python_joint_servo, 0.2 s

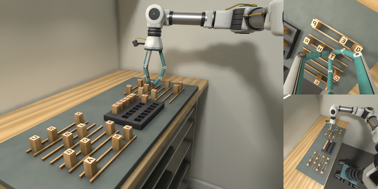R joints 83 71 -77 84 -85 90 -77, 538 -400 58, 0 16 -99, 0 -99 -16, 17, tips 0 -13 198, 14 5 199, -15 6 199. Torso joints 306. Base. Camera 154 386 339, 45 -82 -36, -88 -48 -1
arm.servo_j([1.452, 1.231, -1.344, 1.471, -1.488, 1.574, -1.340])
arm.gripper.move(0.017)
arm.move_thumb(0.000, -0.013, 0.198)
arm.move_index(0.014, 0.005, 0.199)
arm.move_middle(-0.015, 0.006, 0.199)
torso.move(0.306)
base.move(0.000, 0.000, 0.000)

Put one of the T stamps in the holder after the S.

arm.servo_j([1.487, 1.228, -1.325, 1.476, -1.482, 1.625, -1.325])
arm.gripper.move(0.002)
arm.move_thumb(0.000, -0.012, 0.198)
arm.move_index(0.008, 0.005, 0.197)
arm.move_middle(-0.009, 0.005, 0.197)
